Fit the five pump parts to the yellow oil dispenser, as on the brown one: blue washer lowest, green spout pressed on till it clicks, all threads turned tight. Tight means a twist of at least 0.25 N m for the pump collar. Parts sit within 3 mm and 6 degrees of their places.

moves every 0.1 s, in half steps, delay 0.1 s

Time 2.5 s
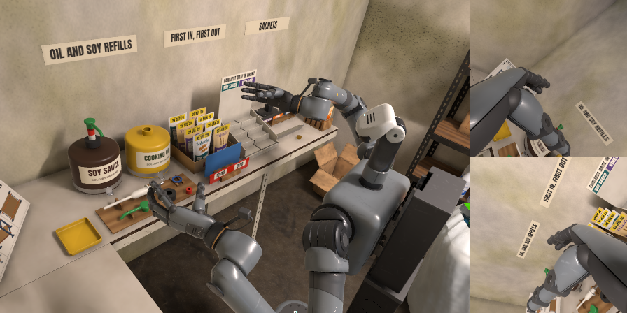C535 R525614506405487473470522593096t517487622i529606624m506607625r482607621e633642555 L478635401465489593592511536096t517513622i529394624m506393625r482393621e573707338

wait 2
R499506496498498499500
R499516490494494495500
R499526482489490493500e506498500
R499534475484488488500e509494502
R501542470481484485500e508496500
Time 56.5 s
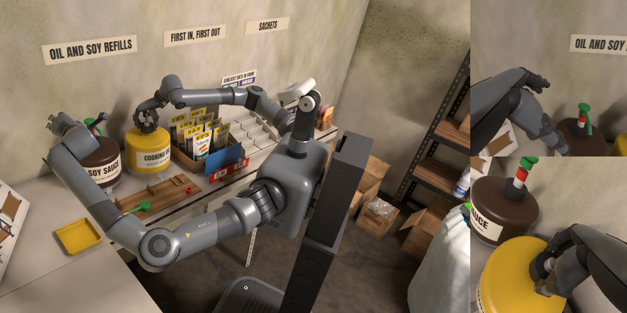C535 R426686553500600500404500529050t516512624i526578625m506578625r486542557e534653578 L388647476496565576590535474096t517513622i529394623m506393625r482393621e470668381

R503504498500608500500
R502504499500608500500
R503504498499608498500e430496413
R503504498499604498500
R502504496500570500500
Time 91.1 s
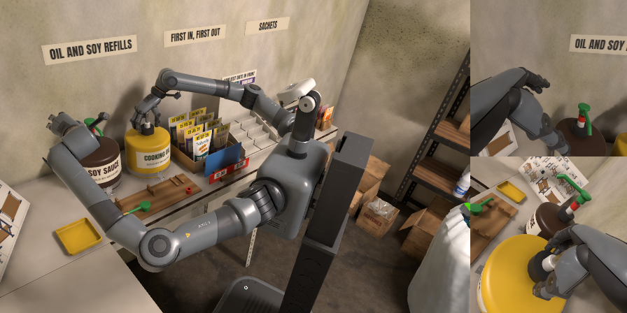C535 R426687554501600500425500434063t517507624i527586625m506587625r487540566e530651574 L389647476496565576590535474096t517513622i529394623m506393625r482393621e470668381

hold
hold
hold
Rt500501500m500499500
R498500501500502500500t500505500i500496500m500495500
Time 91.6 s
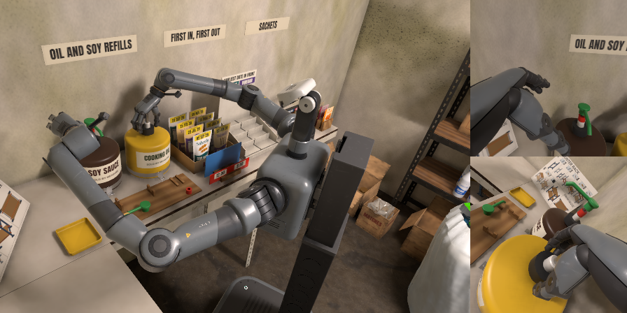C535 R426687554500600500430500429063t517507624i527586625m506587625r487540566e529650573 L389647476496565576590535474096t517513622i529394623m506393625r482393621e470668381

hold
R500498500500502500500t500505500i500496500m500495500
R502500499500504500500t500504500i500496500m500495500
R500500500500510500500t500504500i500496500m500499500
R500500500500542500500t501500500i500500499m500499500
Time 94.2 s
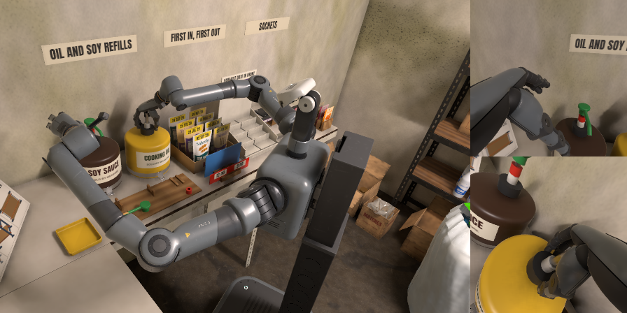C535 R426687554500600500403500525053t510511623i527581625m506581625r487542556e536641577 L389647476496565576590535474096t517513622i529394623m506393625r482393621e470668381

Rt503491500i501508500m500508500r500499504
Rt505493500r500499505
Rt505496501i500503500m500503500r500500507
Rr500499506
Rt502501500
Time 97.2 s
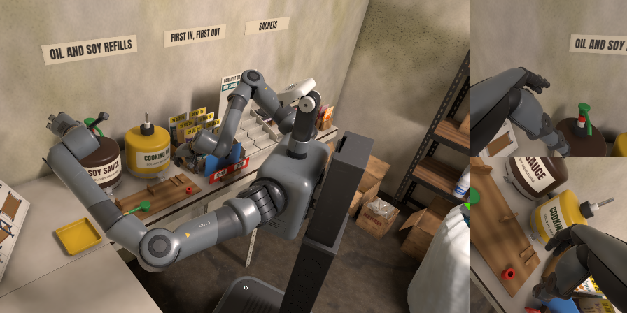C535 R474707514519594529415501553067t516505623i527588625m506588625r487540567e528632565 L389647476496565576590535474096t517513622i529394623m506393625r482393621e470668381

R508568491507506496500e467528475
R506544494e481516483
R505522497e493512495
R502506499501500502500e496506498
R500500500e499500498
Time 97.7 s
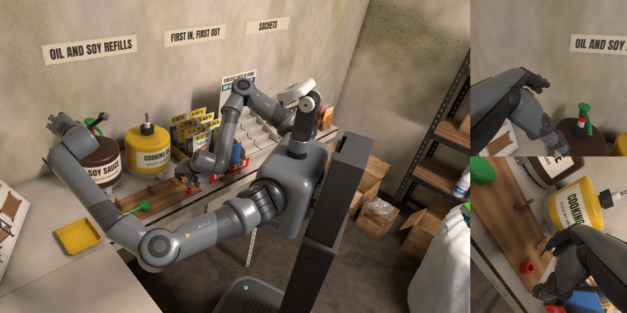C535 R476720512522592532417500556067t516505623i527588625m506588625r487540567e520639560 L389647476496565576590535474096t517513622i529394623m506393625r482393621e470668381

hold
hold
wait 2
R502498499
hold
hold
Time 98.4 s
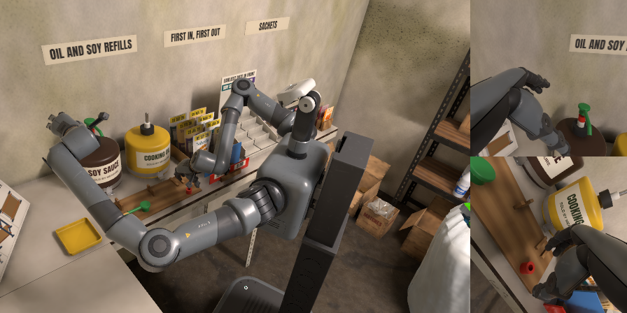C535 R476720512522592532417500556067t516505623i527588625m506588625r487540567e520639560 L389647476496565576590535474096t517513622i529394623m506393625r482393621e470668381

R500502500t500502500
R500514500t500506501i500496500m500495500
R500528500
R500532500t500505500i500496500m500495500
R502532499i500495500m500495500
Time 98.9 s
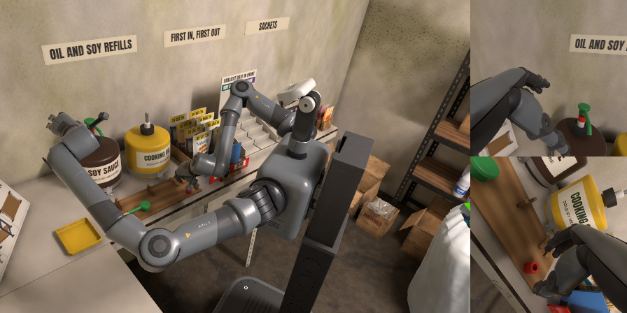C535 R476724512522592532417500556058t516510624i527585625m506584625r487540567e519641559 L389647476496565576590535474096t517513622i529394623m506393625r482393621e470668381

R502528499t500502500m500495500
R500524500t500503500i500495500m500495500
R500522500t500504500i500495500m500494500
R500520500t500504500i500495500m500494500
R500512500t500504500i500495500m500494500
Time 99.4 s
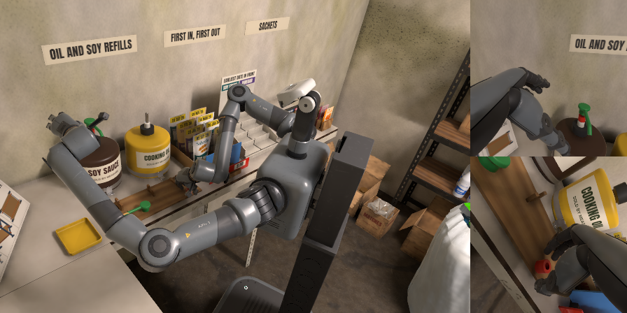C535 R476731512522592532417500556045t517515624i526578625m506576625r487540567e517645558 L389647476496565576590535474096t517513622i529394623m506393625r482393621e470668381

Rt500504500i499495500m500494500
R502502499499500498500t500504500i499495500m500494500
Rt500505500i499494500m500494500
Rt500505500i499494500m500494500
R503504501t500505500i499494500m500494500
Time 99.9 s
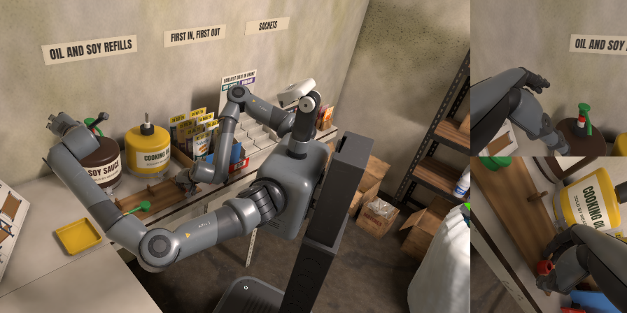C535 R476732512522592532417500556032t517521624i526572625m506567625r487540567e517646558 L389647476496565576590535474096t517513622i529394623m506393625r482393621e470668381

Rt500505500i499493500m500494500
Rt500505500i499492500m500494500
Rt500505500i499492499m500494500
Rt500500499i499491499m500499499
Ri499492499
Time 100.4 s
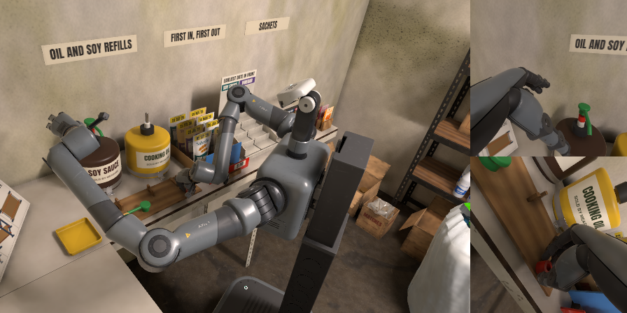C535 R476732512521592532417500556019t517526624i525564625m506560626r487540567e517646558 L389647476496565576590535474096t517513622i529394623m506393625r482393621e470668381

Rt500502500i500497500m500497499
Rt501509499i500497499m500495499r500500499
Rt501516497i500495498m500493498r500500497
Rt502519495i499492497m500491496
Rr500500497
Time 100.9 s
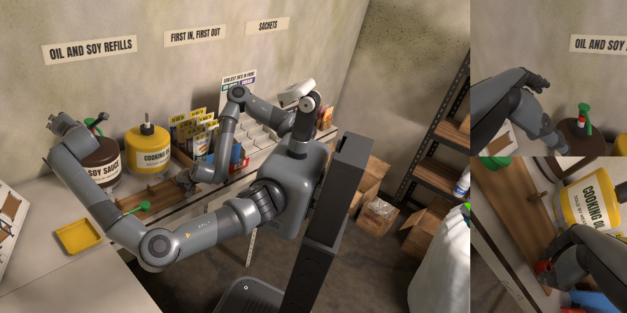C535 R476732512522592532417500556016t517528624i525562625m506559625r487540565e517646558 L389647476496565576590535474096t517513622i529394623m506393625r482393621e470668381

R503498501i499490497m500490496r500500497
R503472501r500500497e506482503
R498442501t501514496i499492497m500492496r500500497e514464508
R492418507500496500500t501512497i499493498m500493497r500500497e524450514
R487404514500490500500e533446518
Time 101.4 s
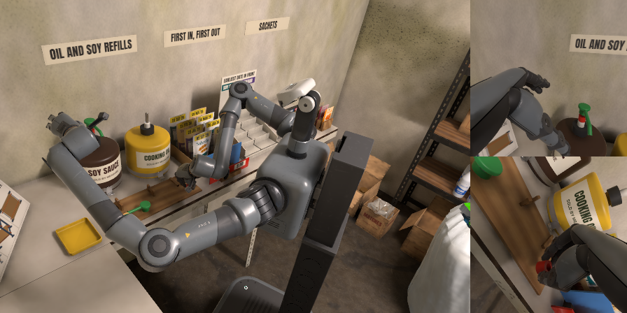C535 R475724512522592532417500556016t517527624i525561625m506558625r487540560e519642559 L388647476496565576590535474096t517513622i529394623m506393625r482393621e470668381

R482398517500486500500t501513497r500501498
R480398521500486500500
R478398522500486500500r500501499
R477398520502486499500t501514497r500501499
R475398521502486499500r500501499e538460511
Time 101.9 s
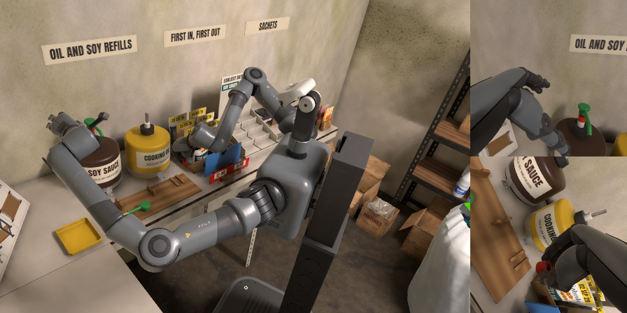C535 R470696517517592535411500545016t517527624i525561625m506558625r487541558e529629565 L389647476496565576590535474096t517513622i529394623m506393625r482393621e470668381

R471400526500486500500t501513497r500501499e538464511
R463406532500484500500r500501499e534474511
R455414539500484500500t502515496
R446426547500484500500t502517496i499492498m500492497
R438438553501482502500t502518495i499491497
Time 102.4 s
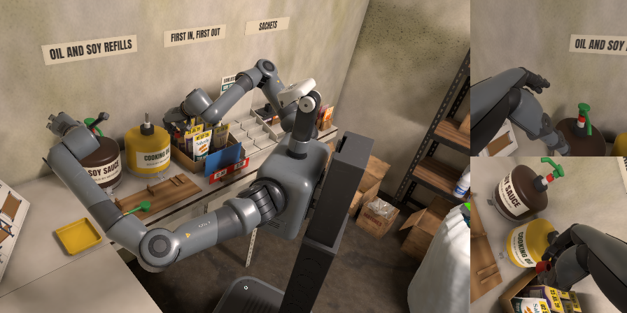C535 R459670526512592537405500531016t517527624i525562625m506558625r486543556e538621568 L389647476496565576590535474096t517513622i529394623m506393625r482393621e470668381

R431452560501482502500m500491496
R424464564500482500500e494508501
R420480566500484500500e487510498
R422492565501484502500e482516496
R428500559501486502500e479520496
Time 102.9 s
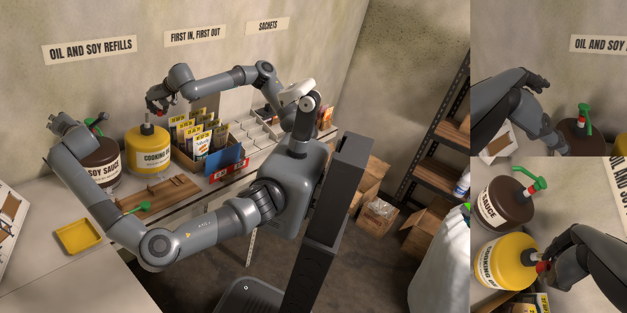C535 R439660543507592538401501516015t517528624i525561625m506558625r486543556e538623569 L389647476496565576590535474096t517513622i529394623m506393625r482393621e470668381

R439504551501488502500e478520494
R458506535501492502500e484514495
R474504519
R489502509t501515496i499492498m500493497
R498502501t501513497i500494498
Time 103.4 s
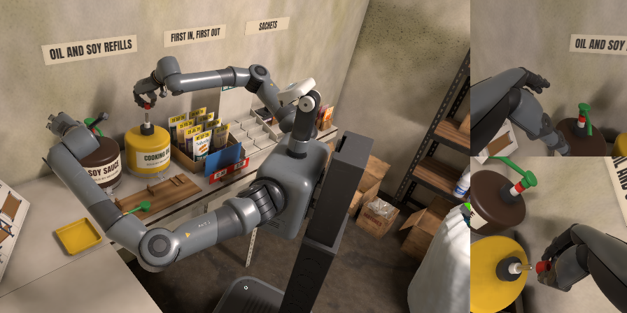C535 R426661553503592539400500508015t517528624i525561625m506558625r486543556e533627567 L388647476496565576590535474096t517513622i529394623m506393625r482393621e470668381

hold
hold
R497512502496498500500
R495522503491498500500
R497520502493500499500
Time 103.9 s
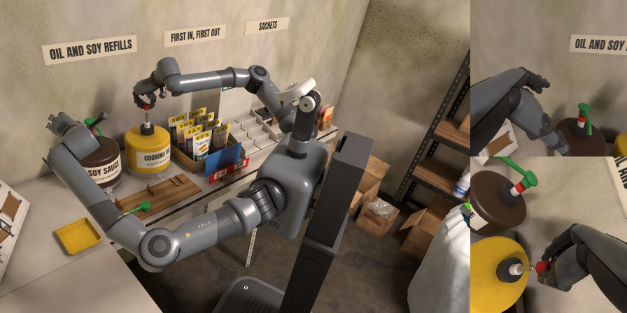C535 R426663553503593537400500507016t517527624i525562625m506558625r486543556e532627568 L389647476496565576590535474096t517513622i529394623m506393625r482393621e470668381

R498514501
R500512500
R502512499
R500512500
R500512500
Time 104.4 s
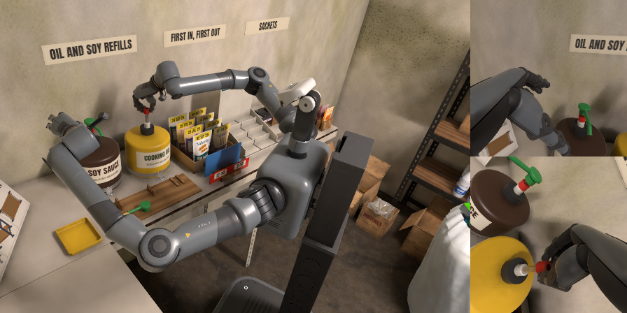C535 R425667553503594535400501507016t517527624i525562625m506558625r486543556e532630569 L389647476496565576590535474096t517513622i529394623m506393625r482393621e470668381

hold
hold
hold
R500512500
R501526502
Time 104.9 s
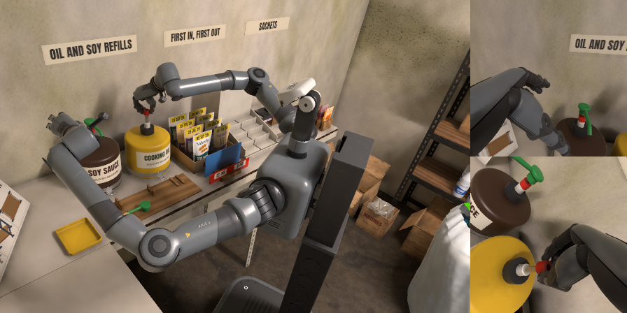C535 R425668553503594535400500507016t517527624i525562625m506558625r486543556e532630569 L389647476496565576590535474096t517513622i529394623m506393625r482393621e470668381

R501532502
R500528500
R500528500
R500528500
R500518500e500500500
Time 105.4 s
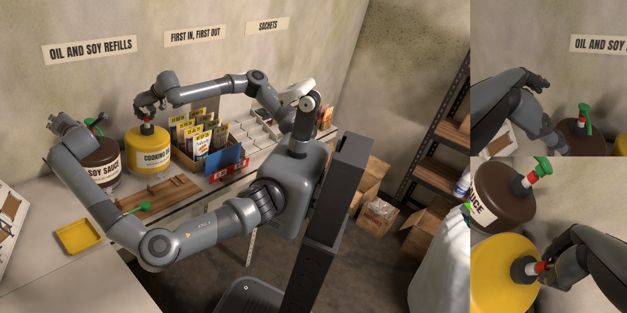C535 R425676553503594535400501508016t517527624i525562625m506558625r486543556e532633570 L389647476496565576590535474096t517513622i529394623m506393625r482393621e470668381

hold
Rt501514496i500493498m500494498
Rt501516495m500493497
Rt501512497i500494498m500494498
Rt501504499i500498499m500498499
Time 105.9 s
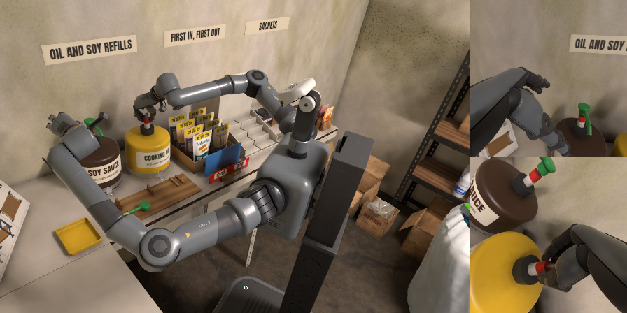C535 R425677553503594535400500507016t516528624i525562625m506558625r486543556e532633570 L389647476496565576590535474096t517513622i529394623m506393625r482393621e470668381

Rt500499500i500501500m500501500
Rt500499500i500501500
Rt500498500i500502500m500502500
Rt500498500i500503500m500502500
Rt500495500i501506500m500507499r500499502
Rt500491500i501510500m500514499r500499505
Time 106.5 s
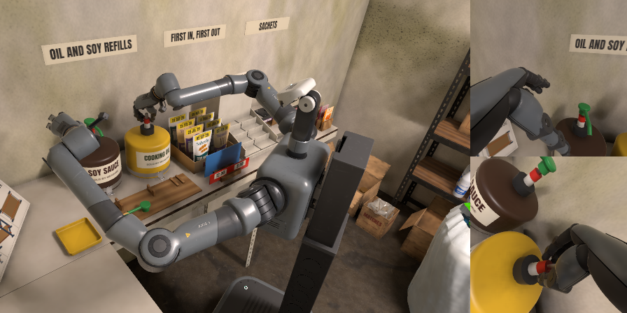C535 R425678553503594535400501507021t516525624i525564625m506560625r486543556e532633570 L389647476496565576590535474096t517513622i529394623m506393625r482393621e470668381

Rt501487500i501514500m500518500r500498506
Rt501485500i502516500m500519500r500498506
Rt500484500i502517500m500518500r500499505
Rt500490500r500500504
Rt500496500
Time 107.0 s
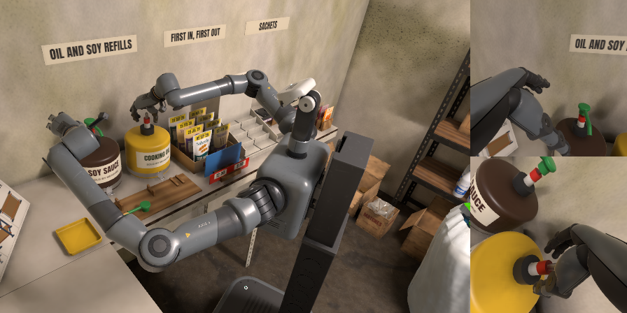C535 R425678553503594535400501507061t517507624i527585625m506585625r487540564e532633570 L389647476496565576590535474096t517513622i529394623m506393625r482393621e470668381

hold
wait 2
R500494500
R500470500
R502448496
R509446474497506502500
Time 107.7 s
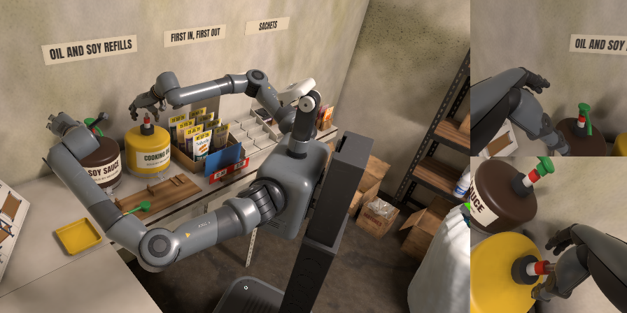C535 R425675553503594535400501507071t517503624i528591625m506591625r487540566e532632570 L388647476496565576590535474096t517513622i529394623m506393625r482393621e470668381

R514458448495512503500
R518484423492516502500
R520506410490520503500e485484474
R522516405491522505500
R524518404491522505500
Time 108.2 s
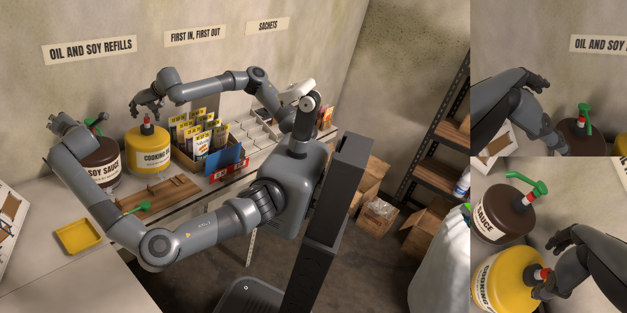C535 R429668538505596529402499519072t517503624i528591625m506591625r487540566e530628565 L389647476496565576590535474096t517513622i529394623m506393625r482393621e470668381

R525526406489522504500
R523536411489522504500
R520548417490522503500e471504466
R517560421490522503500
R517568428490524506500
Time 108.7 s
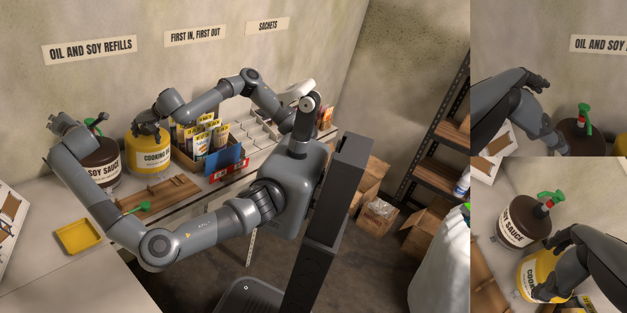C535 R436676513505598519408497540072t517503624i528591625m506591625r487540566e523628557 L389647476496565576590535474096t517513622i529394623m506393625r482393621e470668381

R516576436488524507500
R514580444488524507500
R513586449489524504500e470534467
R510588453489524504500e471536466
R509586458491522505500e475540468
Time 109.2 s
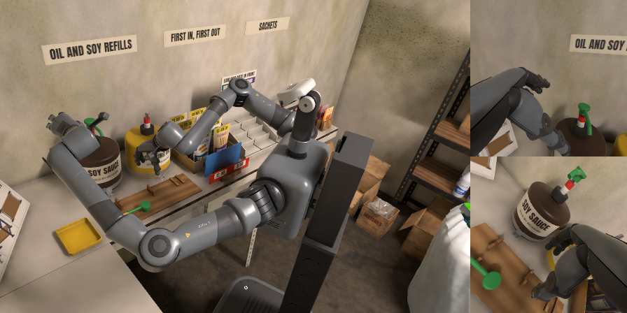C535 R440697495503600508420498560072t517503624i528591625m506591625r487540566e515636548 L389647476496565576590535474096t517513622i529394623m506393625r482393621e470668381

R508578466491518505500
R507566471493514504500
R505544481495510503500
R505526488497506502500
R503512494498504501500
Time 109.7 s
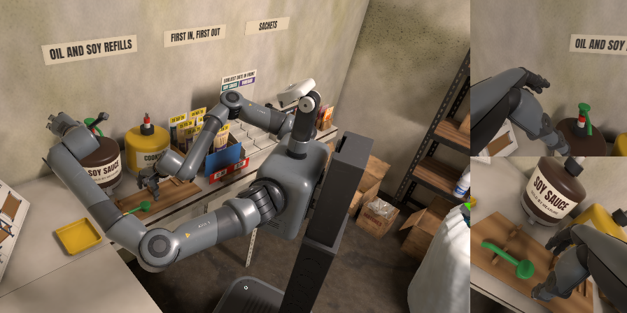C535 R442716486500600501431500572072t517503624i528591625m506591625r487540566e509646541 L388647476496565576590535474096t517513622i529394623m506393625r482393621e470668381

hold
hold
hold
R493510495t500503500i500496500m500495500
R485522490500498500500
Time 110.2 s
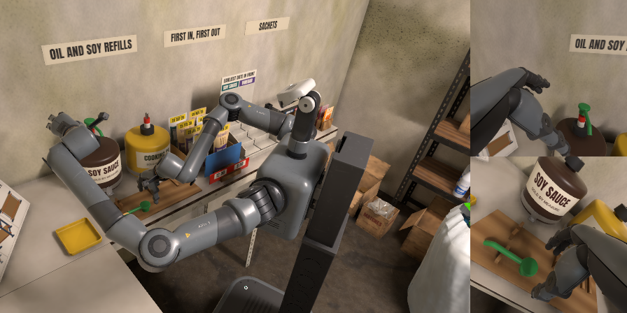C535 R442718485500600500432500573071t517503624i528591625m506591625r487540566e509647540 L389647476496565576590535474096t517513622i529394623m506393625r482393621e470668381

R483528487t500503500i500496500m500495500
R485526490500498500500t500503500i500496500m500495500
R492526493t500503500i500496500m500495500
R495522496t500503500i500496500m500495500
R499520498t500503500i500495500m500495500e497504490
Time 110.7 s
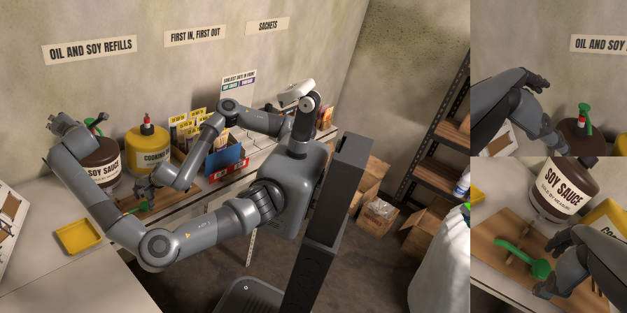C535 R438725482500600500431500572059t517507624i527584625m506582625r487540566e507651536 L388647476496565576590535474096t517513622i529394623m506393625r482393621e470668381

R500520500t500503500i500495500m500495500
R500512500t500503500i500495500m500495500
Rt500504500i500495500m500495500
Rt500504500i500495500m500495500
Rt500504500i499494500m500494500
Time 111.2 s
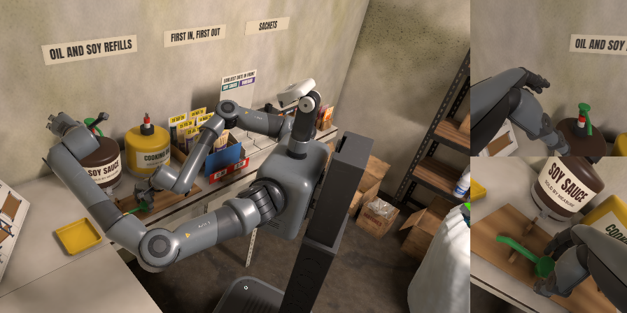C535 R438729482500600500431500572047t517512624i526576625m506575625r487540566e507653535 L388647476496565576590535474096t517513622i529394623m506393625r482393621e470668381

Rt500504500i499494500m500494500
Rt500505500i499494500m500494500
Rt500505500i499494500m500494500
Rt500506500i499494500m500494500
Rt500501500i499494500m500500499
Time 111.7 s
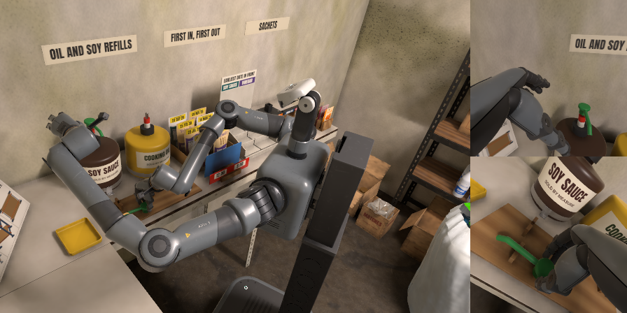C535 R438729482500600500431500572034t517517624i525568625m506567625r487540566e507653535 L389647476496565576590535474096t517513622i529394623m506393625r482393621e470668381

Rt500508499i500496499m500496498
Rt501517497i500494498m500493497r500500497
hold
R500496500r500500497
R500472500t501517497i499491498m500491498r500500497
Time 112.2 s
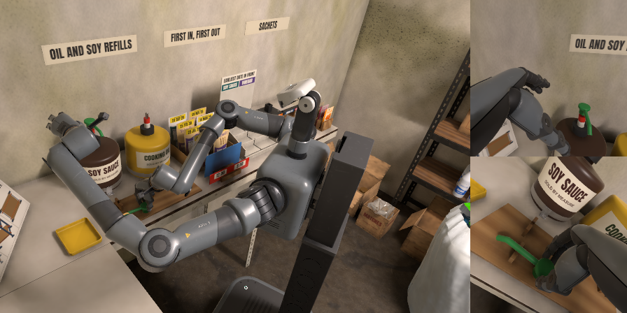C535 R438729482500600500431500572031t517519624i525566625m506566625r487540564e507653535 L389647476496565576590535474096t517513622i529394623m506393625r482393621e470668381

R501442502500498500500t501516497r500500497
R500422512500488500500m500491497r500500497
R497412520500476500500e521448541
R496408525500468500500t501517497r500501497
R498408529500466500500t502519496i499491497m500491496
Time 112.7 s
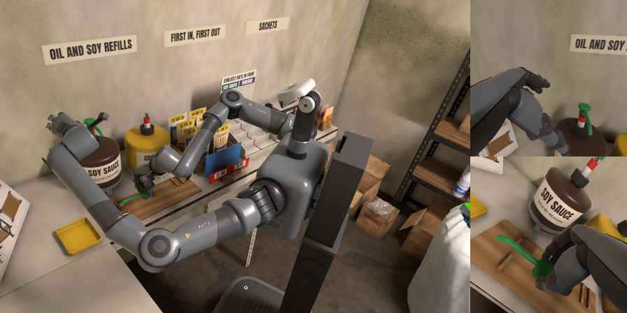C535 R437710485500600500422500563030t517518624i525566625m506565625r487540560e509644540 L389647476496565576590535474096t517513622i529394623m506393625r482393621e470668381

R498406529500464500500t502521495i499490497m500490496r500501498
R497406527500464500500t502523495i499489497r500501498
R495406528499464498500e533464539
R496408530499464498500r500501499e533466534
R497410531500464500500e535470533
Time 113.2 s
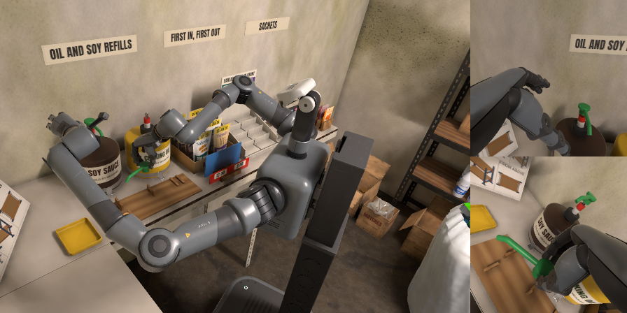C535 R436685493501600500406501534030t517519624i525566625m506565625r486542556e518634554 L389647476496565576590535474096t517513622i529394623m506393625r482393621e470668381

R496416534500464500500
R495424540500464500500
R492432543500464500500
R491442549500464500500
R491450553500466500500
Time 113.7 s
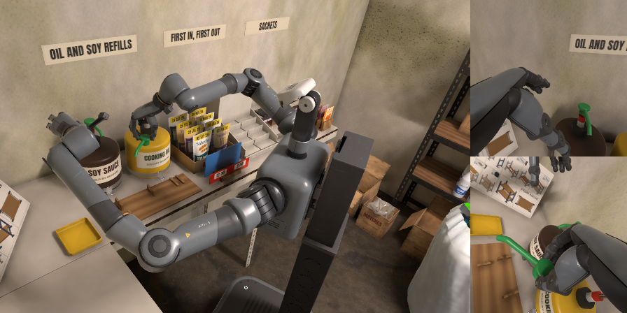C535 R435664503500600500400500500030t517519624i525566625m506565625r486543556e527629563 L389647476496565576590535474096t517513622i529394623m506393625r482393621e470668381

R491458558500466500500
R490466563502464499500
R488476569502464499500
R487482574500464500500
R486492577500464500500e499514507
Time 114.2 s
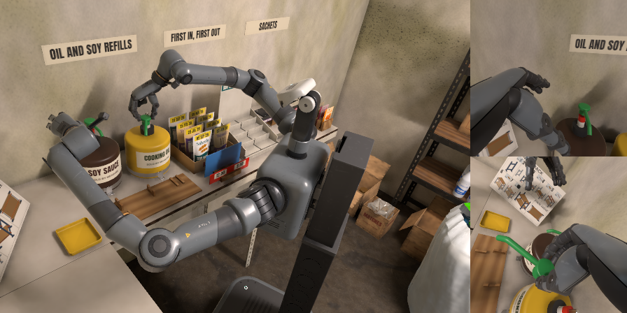C535 R432654520501600500406501467030t517519624i525566625m506565625r486543556e530632568 L389647476496565576590535474096t517513622i529394623m506393625r482393621e470668381

R484500582500464500500e497512502
R485508587501464502500e488522500
R485514587503466501500e479522491
R485516582502468499500e474516478
R486514568500474500500e470506471
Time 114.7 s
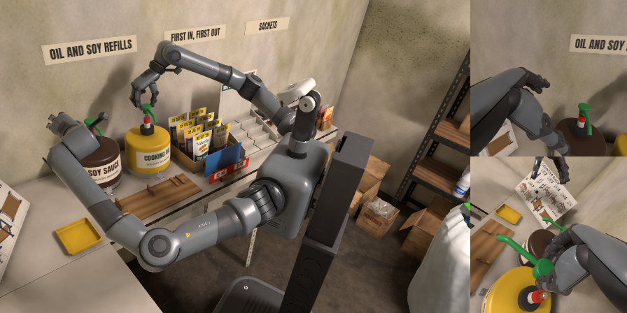C535 R427656543501600500422501438030t517519624i525566625m506565625r486543556e528637568 L389647476496565576590535474096t517513622i529394623m506393625r482393621e470668381

R492510546503482501500
R497504527503488501500
R500500512
R500500504
hold
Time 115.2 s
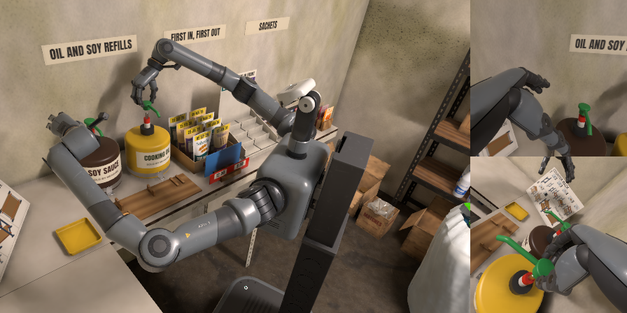C535 R425658552500600500430500428030t517519624i525566625m506565625r486543556e523638563 L389647476496565576590535474096t517513622i529394623m506393625r482393621e470668381

R500500500
R500500500
R500508500499498503500
R501516502498496505500
R500520504
R501518502
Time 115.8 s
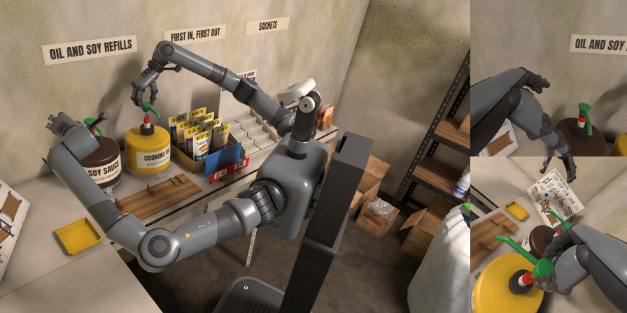C535 R425660553498600500431499427030t517519624i525566625m506565625r486543556e524639565 L389647476496565576590535474096t517513622i529394623m506393625r482393621e470668381

R500518500498500501500
R500516500
hold
R500506500
hold
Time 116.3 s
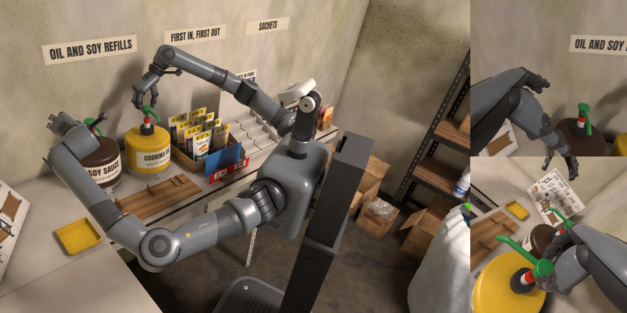C535 R425663553497600499432498427030t517519624i525566625m506565625r486543556e525642567 L389647476496565576590535474096t517513622i529394623m506393625r482393621e470668381

hold
Rt503528493i499486496m500488496
Rt505542485i498479492m500481492r500500501
Rt506549479i498475490m500477489
R498508501t506550478i498474489m500476488
R498514501
R497520499500502500500r500500499
R497526499
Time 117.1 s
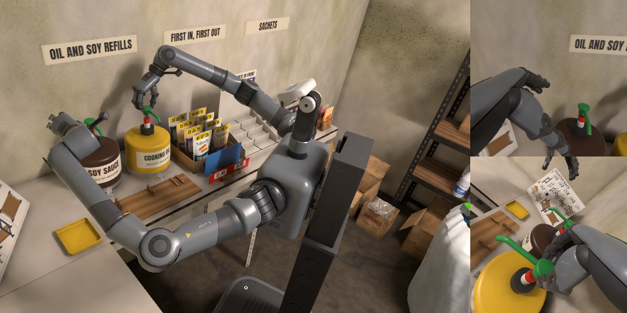C535 R425664553497600499431498427028t516520624i525565625m506565625r486543557e525642567 L389647476496565576590535474096t517513622i529394623m506393625r482393621e470668381

R498528501499502498500
R498532501499504498500
R496538500
R495544503
R495544503500502496500
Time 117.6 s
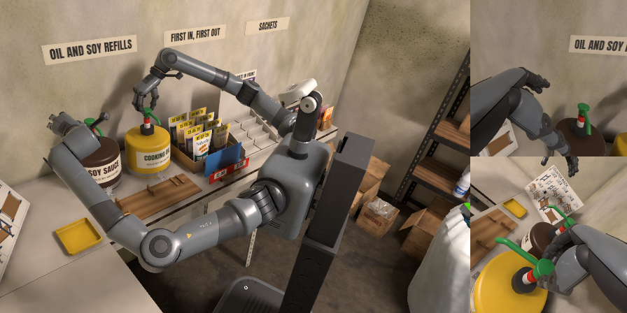C535 R426666553496600500429497429028t515520624i525565625m506565625r486543556e527644569 L389647475496565576590535474096t517513622i529394623m506393625r482393621e470668381

R497542502500502496500
hold
R495542503
hold
R495540503
R495532503500498496500
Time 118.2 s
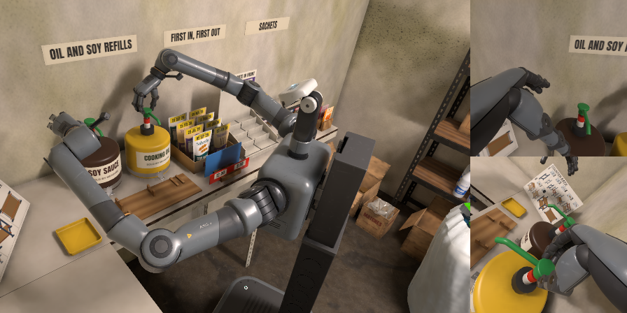C535 R426666553496600500429497430028t514520624i525565625m506565625r486543556e527644570 L390647475496565576590535475096t517513622i529394623m506393625r482393621e470668381

R495522503500494496500
R497512502498494497500
R497502502498494497500
hold
R498502501
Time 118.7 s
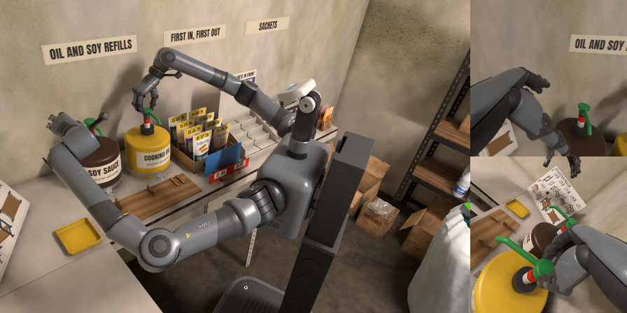C535 R425666553498600500432498427028t515520624i525565625m506564625r486543556e525644568 L389647476496565576590535474096t517513622i529394623m506393625r482393621e470668381

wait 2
Rt506547480i498476490
Rt505541485i498479492m500480491
Rt504534489i499483494m500483493r500501499
R498500501t503526493i499487496m500487495
R498498501t502519496i499491497m500490496
R500496500t501514497i499492498m500492497
R500494500t501513498i499494498m500493498
